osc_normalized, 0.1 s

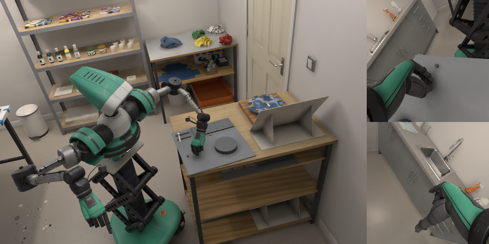R 400 -476 287, -1 -1 -100, 94 -34 0, 70, tips 15 -12 123, 16 102 125, 6 44 74, -10 40 66, -22 39 60. L 369 267 23, 0 0 -100, -8 100 0, 3, tips 15 -37 123, 24 -55 125, 5 -54 125, -10 -40 58, -21 -40 53. Base. Camera 1135 -846 1246, -49 65 -59, 84 52 -12

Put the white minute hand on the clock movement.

[0.000, 0.000, 0.000, 0.000, 0.000, 0.000, -0.45, 0.000, 0.000, 0.000, 0.000, 0.000, 0.000, 0.000, 0.000, 0.000, 0.000, 0.000, 0.000, 0.000, 0.000, 0.000, -0.009, 0.012, -0.006, -0.001, -0.001, -0.016, 1.00, 0.000, 0.000, 0.000, 0.000, 0.000, 0.000, 0.000, 0.000, 0.000, 0.000, 0.000, 0.000, 0.000, 0.000, 0.000, 0.000, 0.000, 0.000]
